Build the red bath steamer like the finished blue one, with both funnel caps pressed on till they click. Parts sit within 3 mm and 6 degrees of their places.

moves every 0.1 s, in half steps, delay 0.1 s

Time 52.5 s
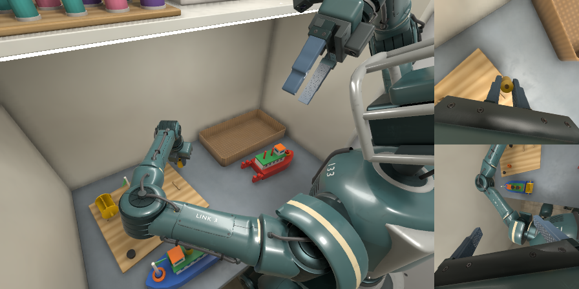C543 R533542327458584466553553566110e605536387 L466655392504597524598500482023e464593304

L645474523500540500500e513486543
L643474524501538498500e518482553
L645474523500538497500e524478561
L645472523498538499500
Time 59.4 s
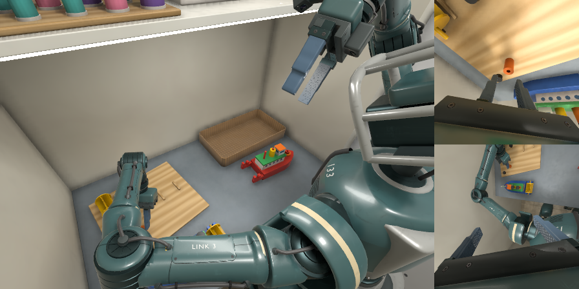C543 R533542327458584466553553566110e605536387 L440659325500590456600499498038e463592281

L500544500
L500542500
L500534500
L500524500
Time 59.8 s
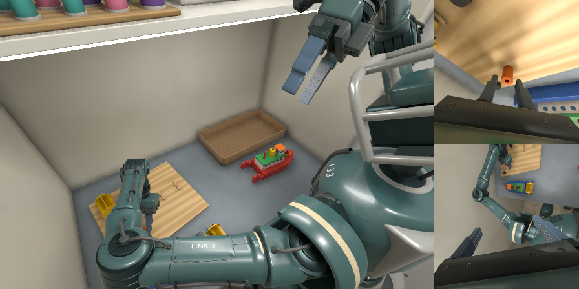C543 R533542327458584466553553566110e605536387 L440667325499590457600499497038e463595282

L500512500
hold
hold
L500500500500500500493
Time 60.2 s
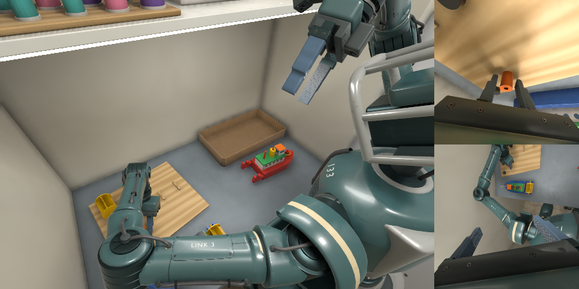C543 R533542327458584466553553566110e605536387 L440670325499590457600499497038e463596282

hold
L500500500500500500493
L500500500500500500493
L500500500500500500493
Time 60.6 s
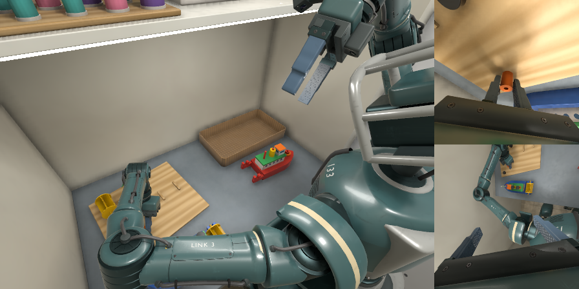C543 R533542327458584466553553566110e605536387 L440670325499590457600499497024e463596282

L500500500500500500493
hold
L500500500500500500493
L502496501
L512480508500506500500
L527464518500512500500
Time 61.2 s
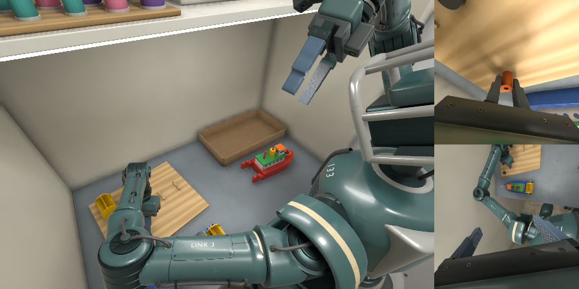C543 R533542327458584466553553566110e605536387 L440670325499590457600499497023e463596282

L555460537500524500500
L582466558498532499500e500480534
L603472571498538499500e500480555
L612472576500540500500e503476569
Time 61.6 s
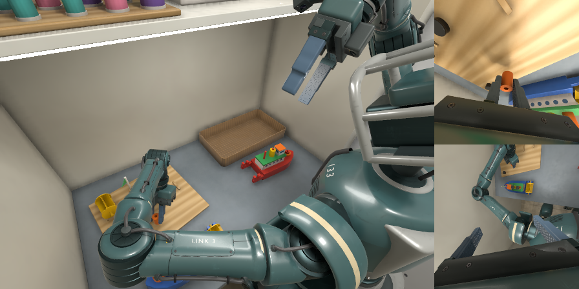C543 R533542327458584466553553566110e605536387 L453662335491590458598499478023e463593285

L616472577500540500500
L615470579500540500500
L615470579500540497500
L615472579500540497500e531476604
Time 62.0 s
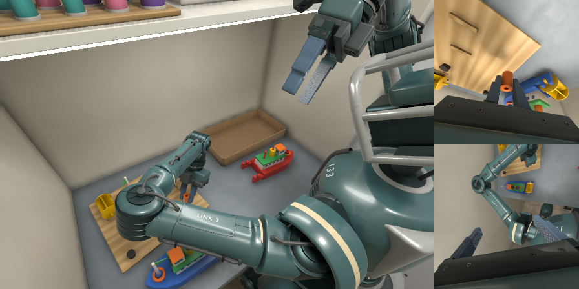C543 R533542327458584466553553566110e605536387 L477656351479590462587500451023e464589301

L616472580500540500500e543474612
L616470580500540500500e553476610
L616472580501540498500e567464606
L613472580501540498500e579460601
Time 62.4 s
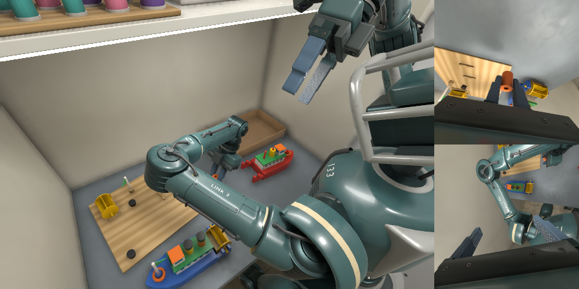C543 R533542327458584466553553566110e605536387 L501650368469590469569499428023e473584324

L613470580500540500500e586468593
L616472580498542499500e591484587
L618470581501542498500e593492579
L615472579501540498500e604478567
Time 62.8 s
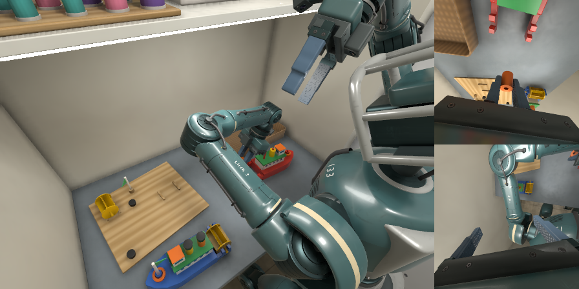C543 R533542327458584466553553566110e605536387 L524644385462590479545498411023e491577344

L603476571501538498500e603472552
L587484562501534498500e586484538
L558500543501524498500e559502527
L533516526500514500500
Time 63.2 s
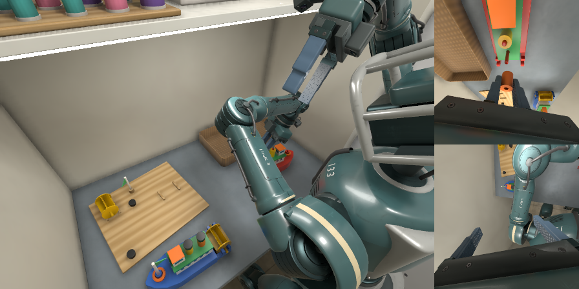C543 R533542327458584466553553566110e605536387 L545639399458590490521499402023e511574356

L512516511
hold
L500500500501502498500
hold
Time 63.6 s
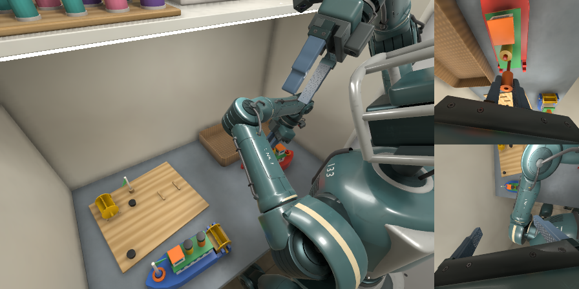C543 R533542327458584466553553566110e605536387 L547642401458590492517499401023e516575358

L500500500500500500500
hold
L501502498502500501500
hold
L501506498502500501500
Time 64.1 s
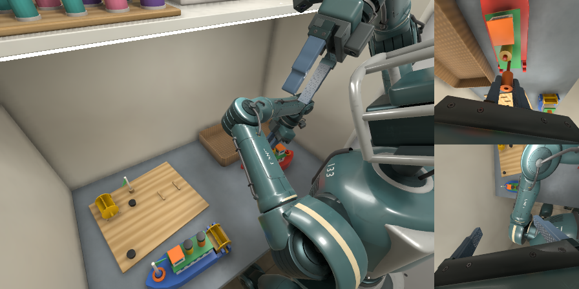C543 R533542327458584466553553566110e605536387 L548642401458590493516500401023e515575358

L500512500
L500522500
L500530500
L500536500
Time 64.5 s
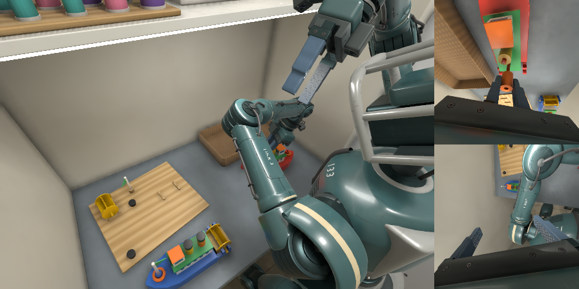C543 R533542327458584466553553566110e605536387 L548645401457590493516500401023e516576359

L500540500
L500534500
L500522500
L500510500
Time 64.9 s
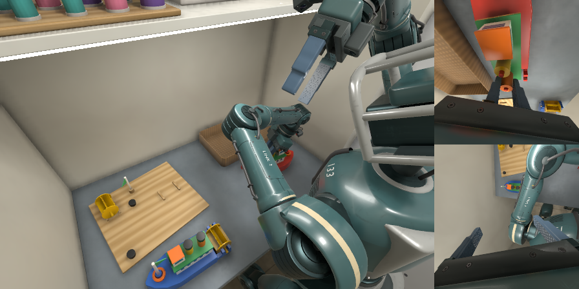C543 R533542327458584466553553566110e605536387 L548652401457590493516500401023e516581360

hold
hold
hold
L500502500500500500517
hold
